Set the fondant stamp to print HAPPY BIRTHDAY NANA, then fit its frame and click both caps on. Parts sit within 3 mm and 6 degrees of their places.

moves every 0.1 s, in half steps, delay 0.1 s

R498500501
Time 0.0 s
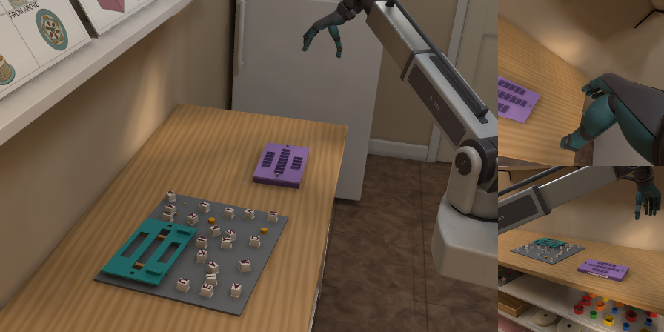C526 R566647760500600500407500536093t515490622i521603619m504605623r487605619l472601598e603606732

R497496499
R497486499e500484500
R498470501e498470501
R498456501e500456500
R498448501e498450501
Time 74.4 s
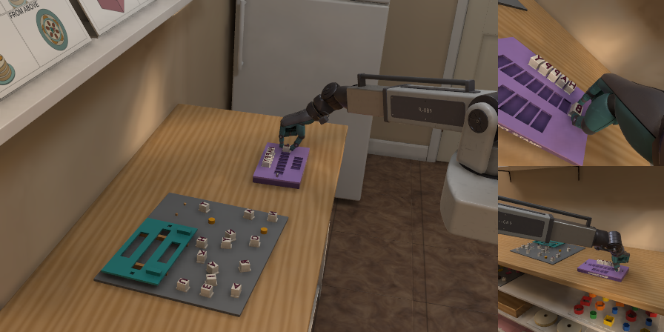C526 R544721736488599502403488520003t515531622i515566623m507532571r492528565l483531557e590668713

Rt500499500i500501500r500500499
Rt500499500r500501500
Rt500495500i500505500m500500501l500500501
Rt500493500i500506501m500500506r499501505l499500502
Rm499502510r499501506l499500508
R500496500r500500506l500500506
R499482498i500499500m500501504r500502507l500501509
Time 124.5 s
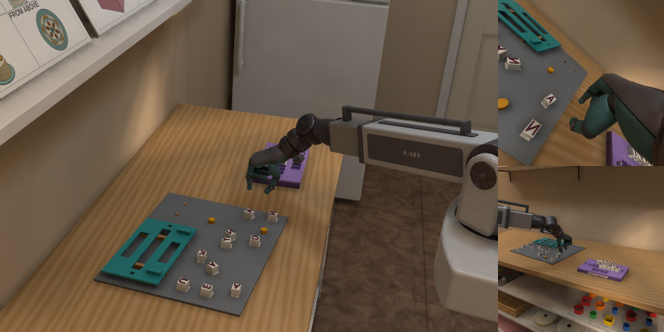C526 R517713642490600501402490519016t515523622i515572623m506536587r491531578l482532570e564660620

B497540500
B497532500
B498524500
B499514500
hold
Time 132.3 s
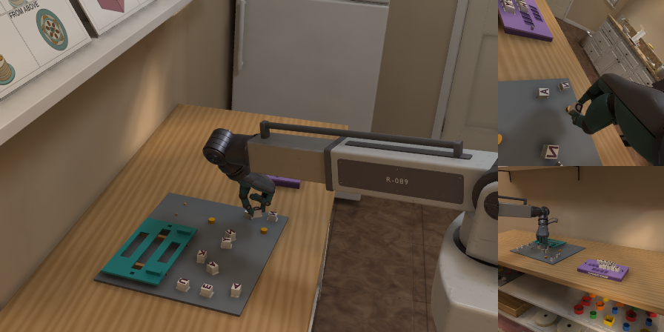C526 R517710619500600499587500550000t515534621i516567623m507532570r492528564l483531556e517656590

R502496565503432501500
R500498566503432501500
R500500564503432501500
R501500563501432502500
R502500565501432502500
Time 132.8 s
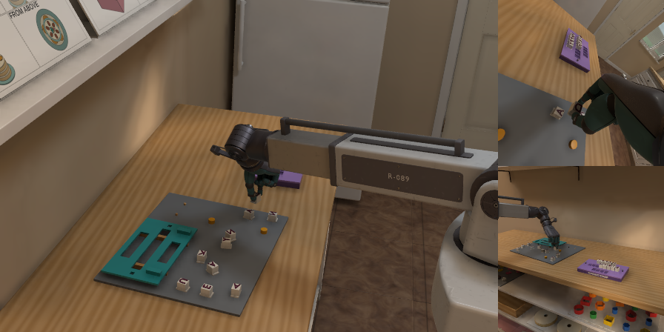C526 R517710636501600500542500591001t515534621i516567623m507532570r492529564l483531556e530655596

R502500565503434501500
R500502564503432501500
R500502564501432502500
R502500565501432502500
R502500565501434502500
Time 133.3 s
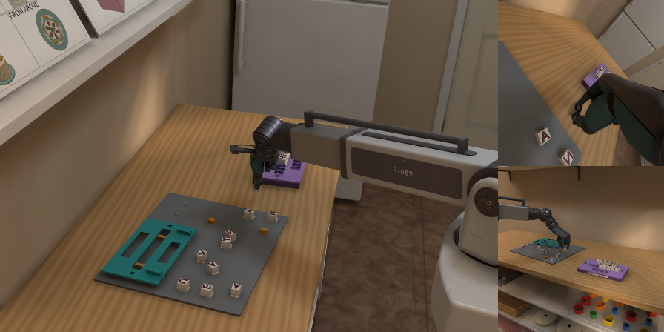C526 R518710653501600499482501598001t515534621i516567623m507532570r492529564l483531556e544655611

R502500565501434502500
R500500566501432502500
R500500566501432502500
R500500566501434502500
R501500561501436502500
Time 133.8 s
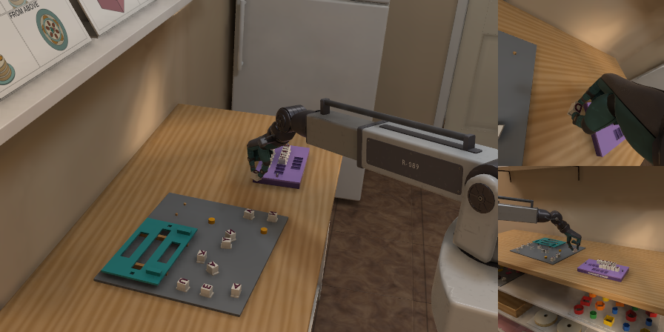C526 R518710670501600500428501570001t515534621i516567623m507532570r492529564l483531556e555655636

R501500557501442502500
R501502551501448502500
R500504542500456500500
R500506534498464501500
R499506526498472501500
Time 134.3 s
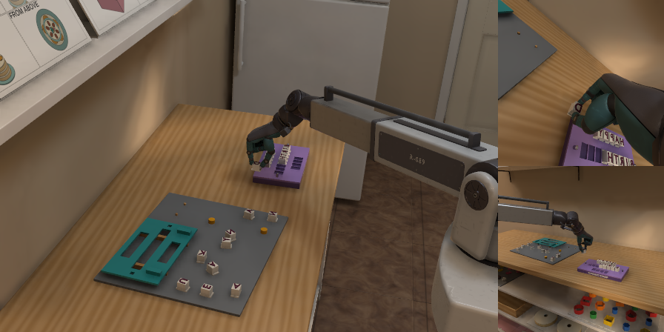C526 R519710683501600501404500529001t515534621i516567623m507532570r492529564l483531556e558656658

R497506516500482500500
R498504507
Rt502506498
hold
hold
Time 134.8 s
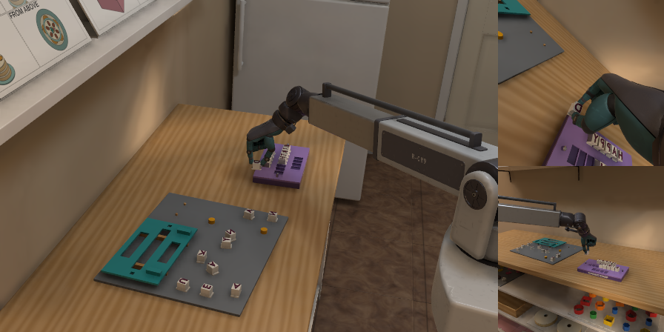C526 R518711686500600500402500518001t516534621i516567623m507532570r492529564l483531556e558657663

hold
hold
hold
hold
B499497500
B495488500
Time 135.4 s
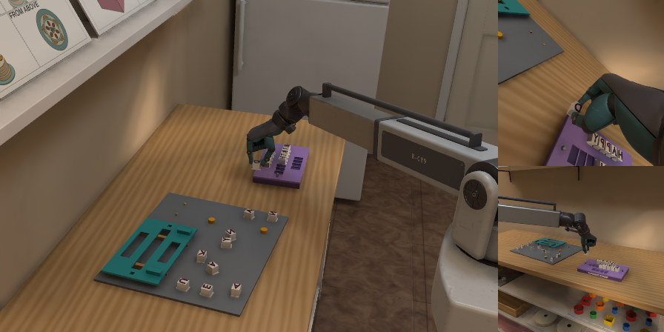C526 R519711686500600500402500518001t516534621i516567623m507532570r492529564l483531556e558657663

R500500500 B490476500
B486465500
B483459500
B483458499
B485463499
